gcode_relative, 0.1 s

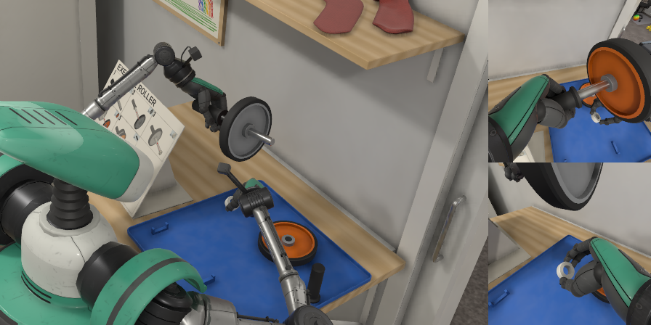R 529 37 1036, 1 57 -82, 98 15 12, 27, tips 15 26 124, 24 69 126, 6 67 125, -10 43 56, -22 42 51. L 566 148 1192, -25 -58 -78, -97 20 16, 0, tips 14 -43 122, 19 -52 123, 4 -48 122, -12 -52 119, -27 -50 109. Base. Camera -454 -726 2026, 65 50 -57, 66 -75 10

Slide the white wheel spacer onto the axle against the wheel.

T1 G91 G1 X0.0 Y-20.2 Z10.9 A3.6 B0.2 C-0.5 S12.2
T2 G91 G1 X-1.8 Y-3.1 Z-8.1
